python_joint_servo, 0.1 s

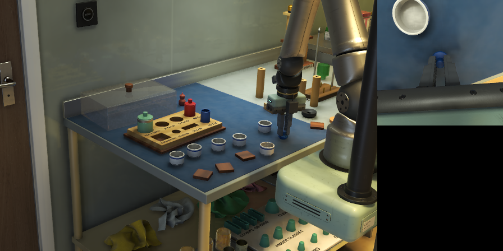R joints 22 28 -3 133 5 19 -6, 370 -151 25, 0 0 -100, -39 -92 0, 12. Torso joints 474. Camera -627 1219 738, 66 -64 -39, -68 -73 3
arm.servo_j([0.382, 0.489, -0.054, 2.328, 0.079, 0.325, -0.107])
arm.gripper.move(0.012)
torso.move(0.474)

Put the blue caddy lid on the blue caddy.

arm.servo_j([0.361, 0.451, -0.063, 2.322, 0.075, 0.369, -0.091])
arm.gripper.move(0.000)
